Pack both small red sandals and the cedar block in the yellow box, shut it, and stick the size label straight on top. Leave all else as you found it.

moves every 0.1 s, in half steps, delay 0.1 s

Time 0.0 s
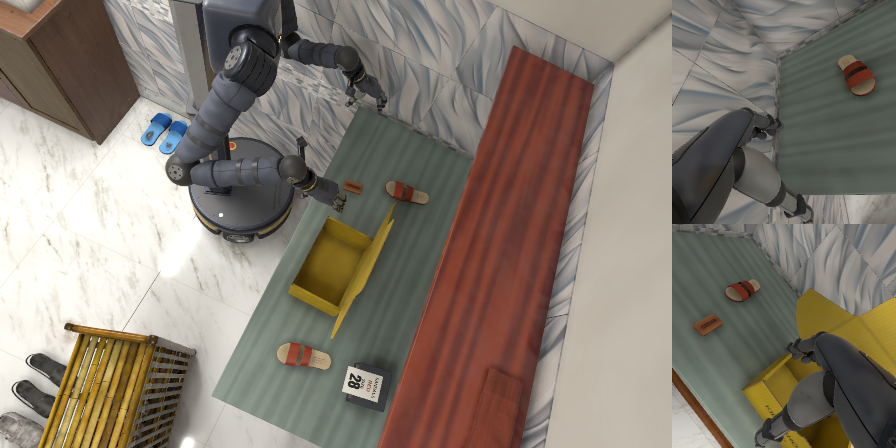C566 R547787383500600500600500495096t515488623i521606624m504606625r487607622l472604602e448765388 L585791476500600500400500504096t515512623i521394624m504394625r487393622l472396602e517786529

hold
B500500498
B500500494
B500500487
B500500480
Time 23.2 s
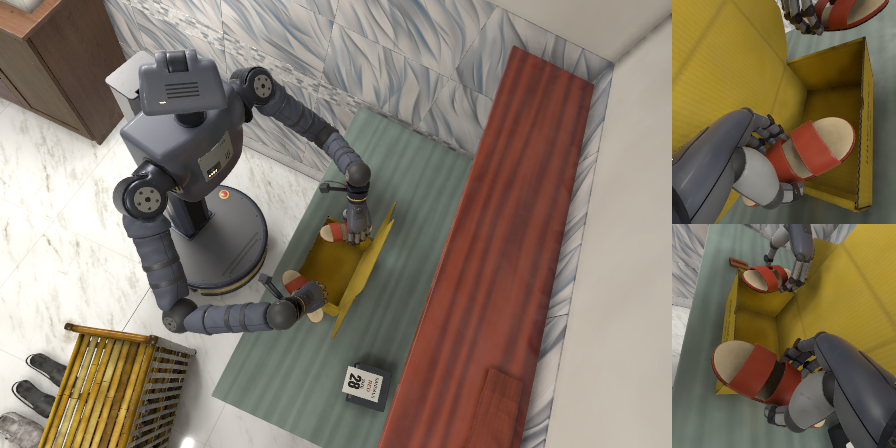C566 R537801310500600505580497559053t515515624i521583626m504582625r488578621l472580609e453795293 L570806359501600500476500597052t515487624i520418625m504420625r487424621l473422609e553805444

L486508454497492499500
L493504479
hold
hold
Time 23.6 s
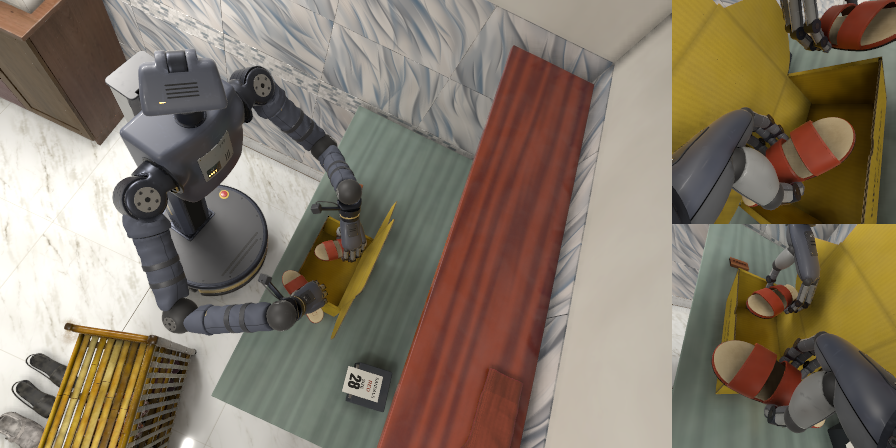C566 R537801310500600505580497559053t515515624i521583626m504582625r488578621l472580609e453795293 L567808351501600499471501596052t515487624i520418625m504420625r487424621l473422609e552805439

L500500500
R500500500t502521496r500499501 L500502500
L501518497500502500500
L505542496500504500500
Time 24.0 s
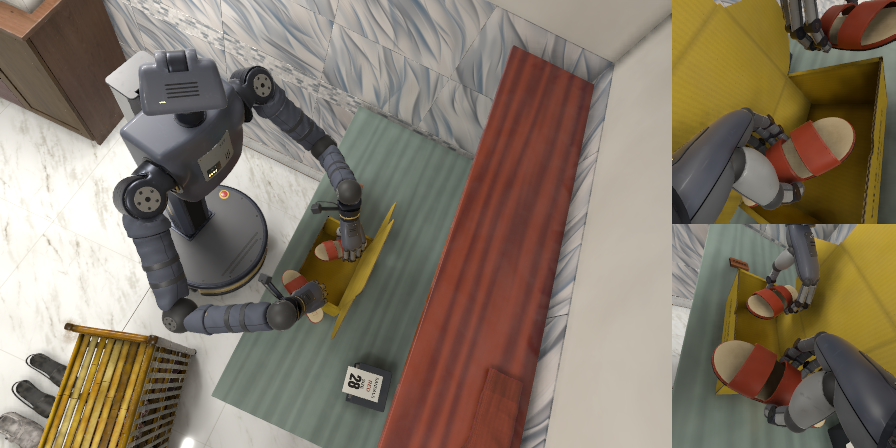C566 R537801310500600505580497559053t515515624i521584626m504582625r488578622l472580609e453795293 L567808351501600499471501596052t515487624i520418625m504420625r487424621l473422609e551806440

L505570496
L501590497500502500500
L500596500
L500594500
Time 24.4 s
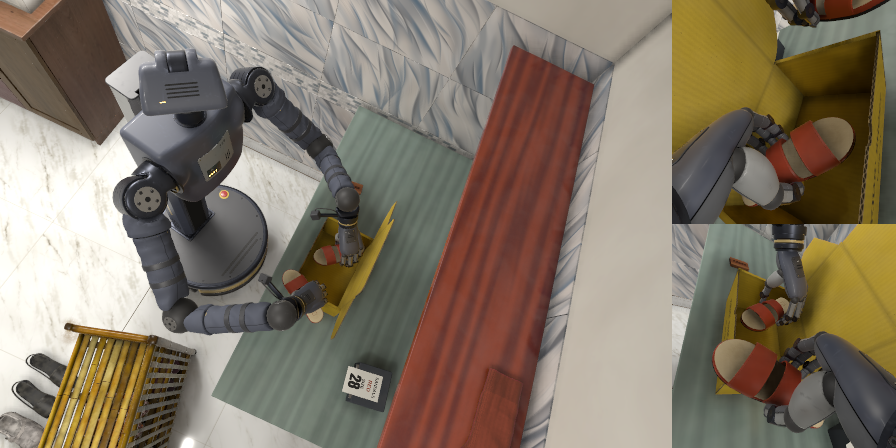C566 R537801310500600505580497559053t516515624i521584626m504582625r488578622l472580609e453795293 L568824350501600499474501596052t515487624i520418625m504420625r487424621l473422609e546812444

L500580500
L500564500
L499542503
L498524501t501478496i500512499m501507499
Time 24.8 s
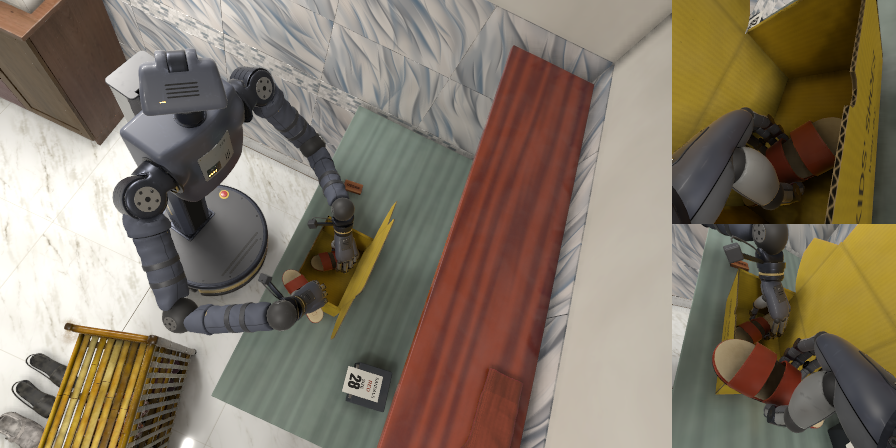C566 R537801310500600505580497559052t516515624i521584626m504582625r488578622l472580609e453795293 L568841350501600499474501596052t515487624i520418625m504420625r487424621l473422609e542816447

L500510500
hold
hold
R502502499500508500500 Lt501483498i500509499m500506499r500502500
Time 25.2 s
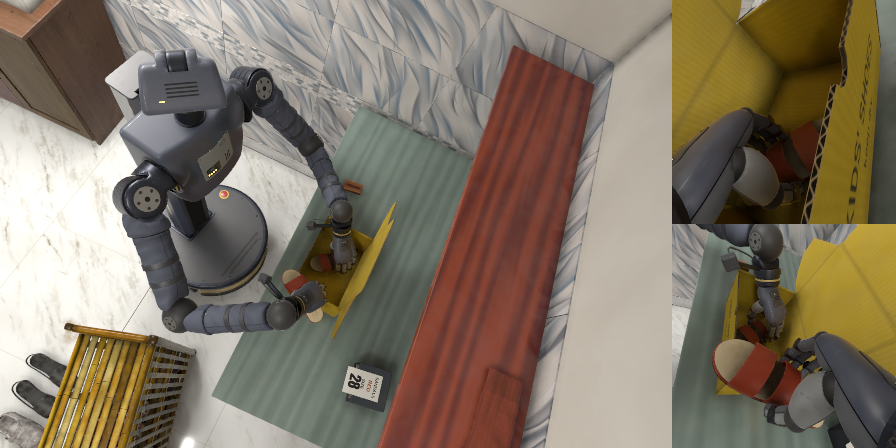C566 R537801310500600505580497559052t516515624i521584626m504582625r488578622l472580609e453795293 L568842350501600499474501596053t515487624i521418625m504420625r487424621l473422609e541816447

R500502500501516502500 Lt500494500i500503500m500502500r500501500
R500500500501524502500 L499500503t500501500i500499500m500499500r500499500l500499500
R503500501501532502500 L499496503t500502500i500498500m500498500r500498500l500497500
R503502501503536501500t500520496i499487498m501492498r500498499 L500486500t500503500i500497500m500497500r500496500l500496500
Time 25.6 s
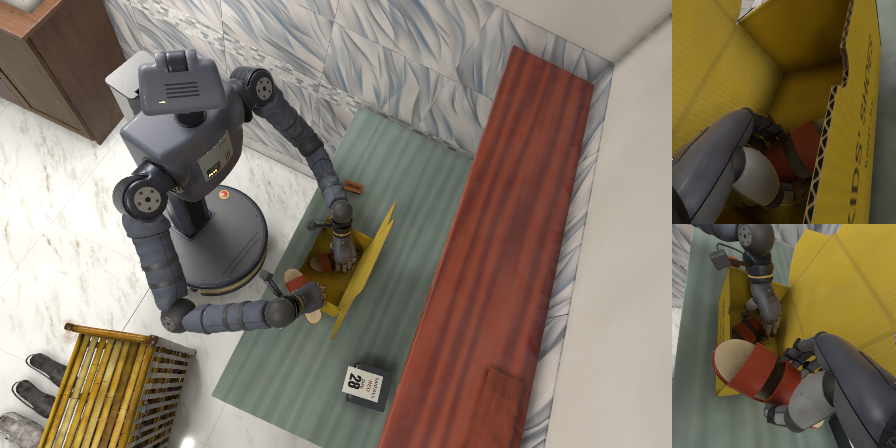C566 R537801310500600506588497548052t516515624i521584626m504582625r488578622l472580609e451797293 L568842350501600499474501596056t515489624i521417625m504419626r487423622l473421610e541816447

R501504502503538501500 L500472500t500503500i500496500m500496500r500495500l500496500
R500502500501538502500 L500448500t500512500i500488500m500488500r500484500l500486498
R501502502501538502500 L498424501t500518500i500485501m500482500r500479500l500481495
R503502501501538502500 L498404501t500514500i500488500m500486500r500482500l500485495
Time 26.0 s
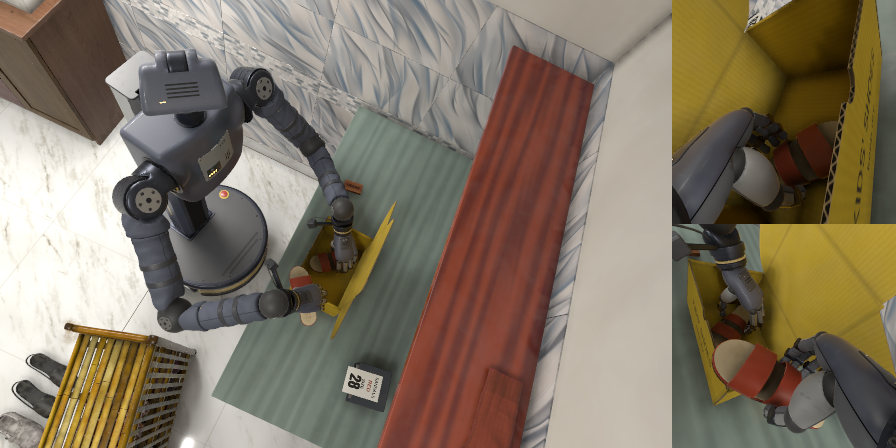C566 R537802310500600507598498521052t516515624i520583625m505581625r488577621l472580609e449799294 L568834350501600499473501596074t515497625i521407626m504410626r487412622l472410609e545813446

R503502503501538502500 L497396503
R508498503502540504500 L498400510503496501500
R512494503502540504500 L499412522503492501500
R515492504500538504500 L505434546503482501500
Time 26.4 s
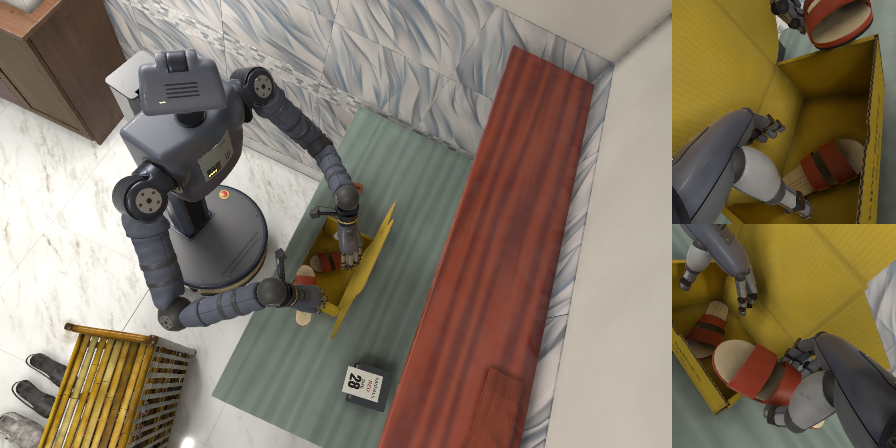C566 R539802310501600508600500491052t516515624i520583625m505581625r488577621l472580609e451800296 L567813351501600500471501596094t515508624i521399625m504399626r487399622l472399604e551806441

R518492505500538504500 L509458570503472501500
R518490505501538506500 L512478587503466501500
R518488507501538506500 L515490594505464502500
R518490505500538504500 L522502595505462502500
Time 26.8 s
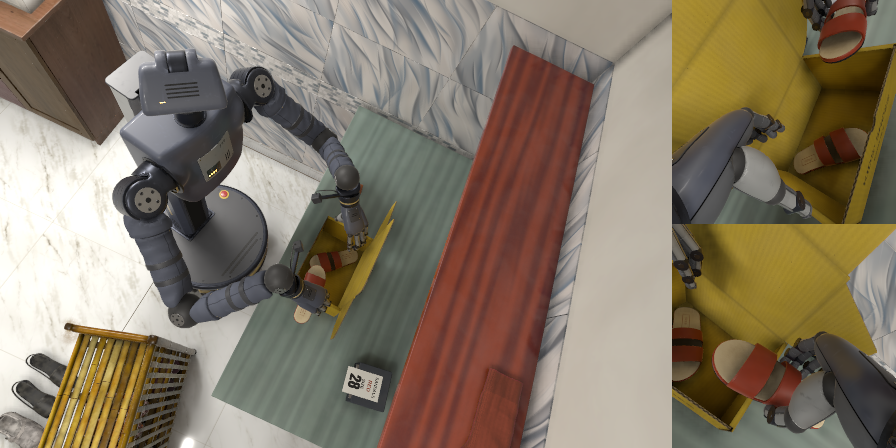C566 R542800311499600509593504463052t516515624i520583625m505581625r488577621l472580609e459798298 L570804367501600501452499588094t515508624i521399626m504399626r487398622l472399604e552806451

R519492503500538504500 L530514594504462500500
R518492505501538506500 L539526594504464500500
R517494510498538505500 L544534594504464500500e472512576
R518502516497538503500 L543544593502464499500e464514577
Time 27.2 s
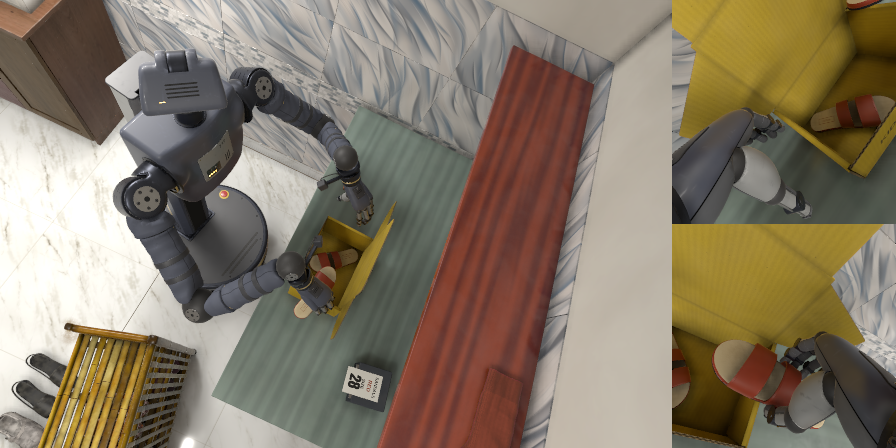C566 R546798312498599510578508438052t516515624i520583625m505581625r488577621l472580609e468796302 L577808388499600504429496571094t515508624i521399626m504399626r487398622l472399604e548808468

R517510523496538502500 L536552591501464497500
R518516531496538500500e533492520 L528562588499464498500
R520518535493538499500e528456490 L519568583497464499500
R518522536493538499500e526428471 L513570579497464497500
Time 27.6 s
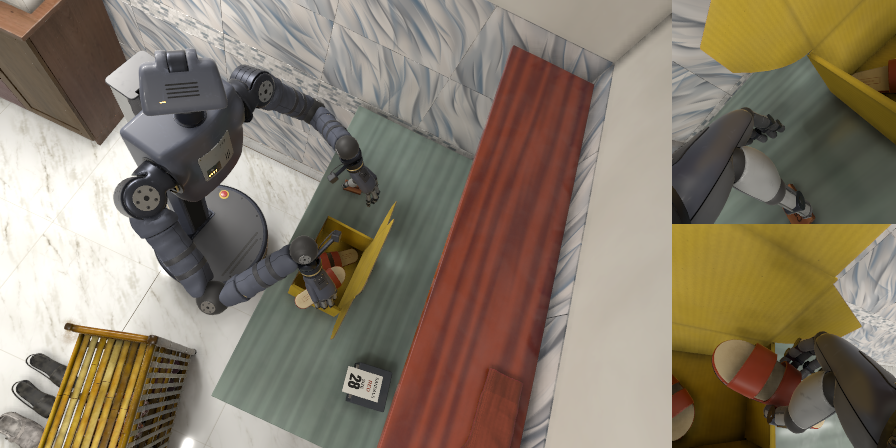C566 R550801318500600507557506418052t516515624i520583625m505581625r488577621l472580609e475792305 L584820407499600503413497549094t515508624i521399626m504399626r487398622l472399604e537811485

R516524532496538500500e533416475 L511566574497466497500
R517522534496536500500e539416489 L508552558497474499500
R516520532495536498500e541426504 L506536539499482498500
R511516526495528498500e536446512 L504518518
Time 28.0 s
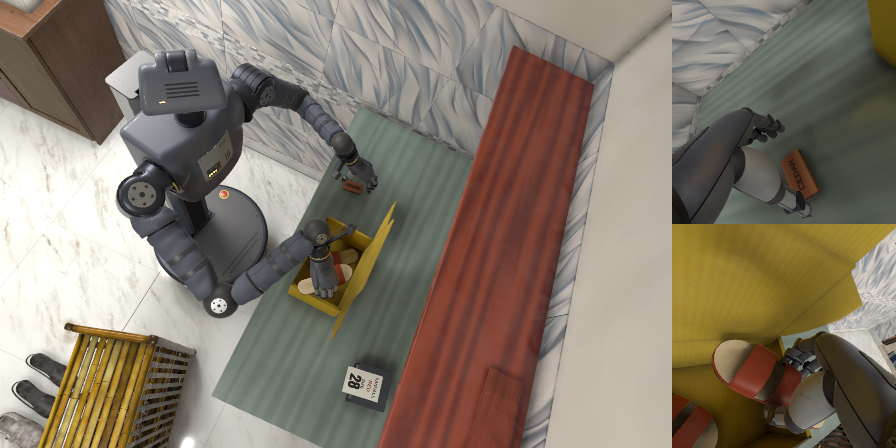C566 R554806325501600502533501406052t516515624i520583625m505581625r488577621l472580609e483775302 L586833421499600500404499529094t515508624i521399626m504399626r487398622l472399604e525813495

R506510515497518499500e525466511
R503504507500508500500t499522496i500489499m500493499e511484506 L499500498500500500500
hold
hold
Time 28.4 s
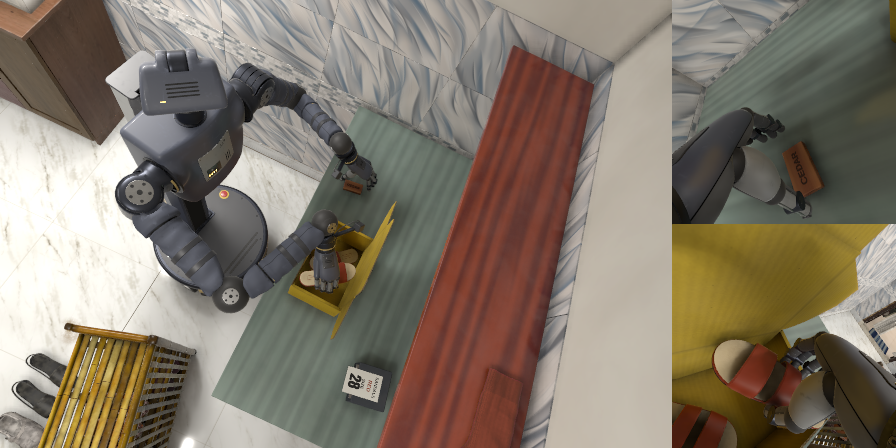C566 R556808328502600500521499402052t515515624i521583625m504581625r488577621l472580609e486771304 L587834423500600500404500526094t515508624i521399626m504399626r487398622l472399604e525813495

hold
R500518500500504500500e500500500 L500508500t500496500i500505500m500504500r500504500l500503502
R502542499500508500500e503494501 L500516500
R502570499500506500500t502521496e502492499 L499528498t500496500m500504500r500504500l500504502
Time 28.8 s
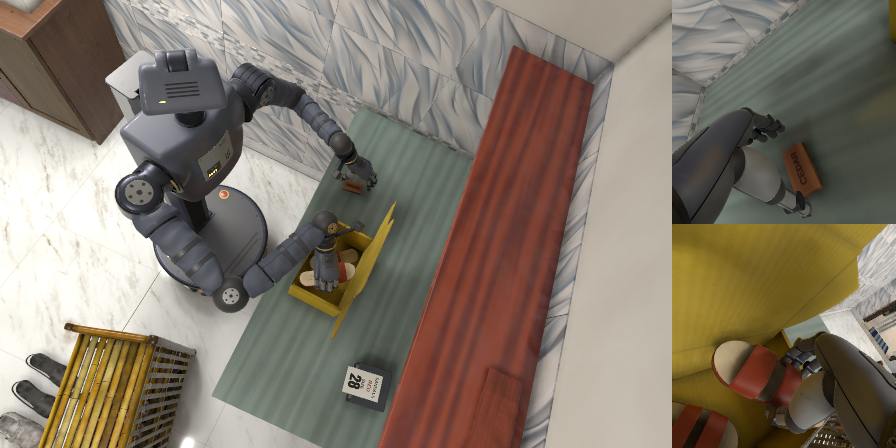C566 R556811328502600500519499402052t514515624i521583625m504581625r488578621l472580609e487770304 L587835423500600500404500526089t515505625i521402626m504401626r487401622l472401605e524813495

R502588499500504500500e503494501 L499534498t500496500i500503500m500504500r500504500l500505502
R499596498e501516506 L500532500500502500500t500496500i500504500m500504500r500505500l500505502
R500592500e498532510 L498522501t500496500i500504500m500504500r500505500
R498580501 L497510499t500497500i500504500m500505500r500505500l500506501
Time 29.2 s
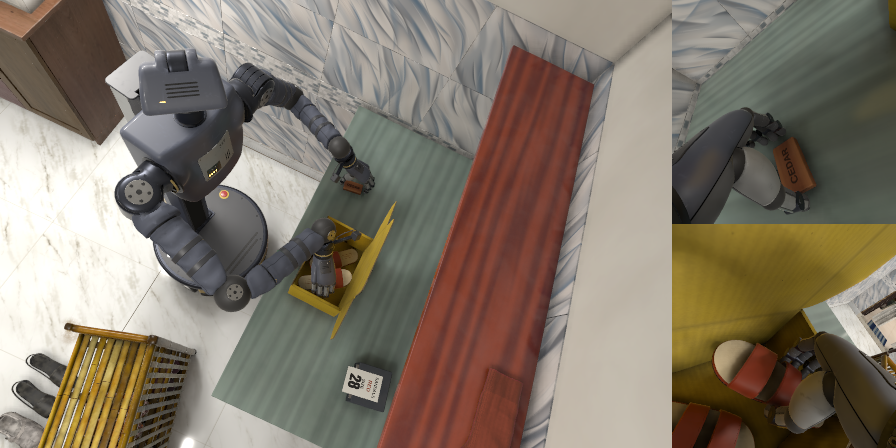C566 R556830328502600500517499401052t515515624i521583625m504581625r488578621l472580609e487773305 L587842423500600500404500527079t515500625i521407626m504406626r487406622l472408608e521814496

R498562501 Lt500496500i500504500m500505500r500505500l500507501
R500540500 L500500500i500504500m500505500r500505500l500507501
R500522500 Lt500497500i500504500m500505500r500505500l500506500
R500510500 Lt500497500i500504500m500505500r500505500l500505500
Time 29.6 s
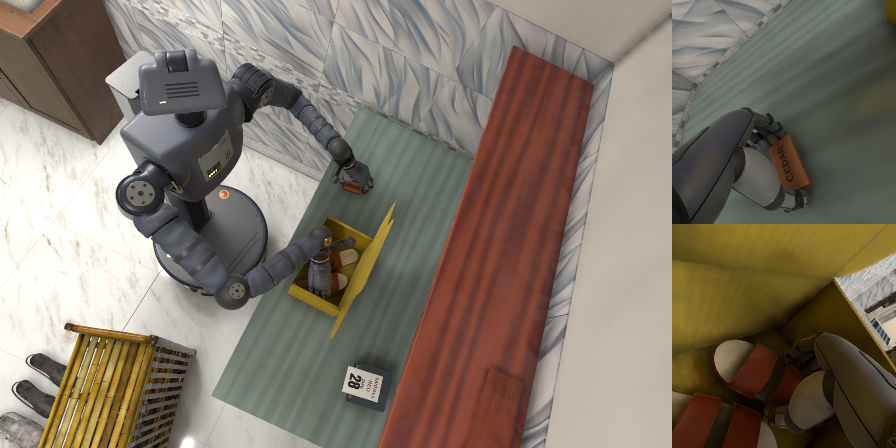C566 R556842328502600500517499401052t515515624i521583625m504581625r488578621l472580609e486778307 L586843422500600500404500527070t515496625i521411626m504412626r487412622l472416609e521815496

Lt500501500i500504500m500500499r500505500l500504500
Lt500499500i500499500m500500499l500497500
Lt500489500i500502500m500502499r500501500
Rt501516498i500491500m500495499 L500498500t500480500i500508500m500505500r500502500
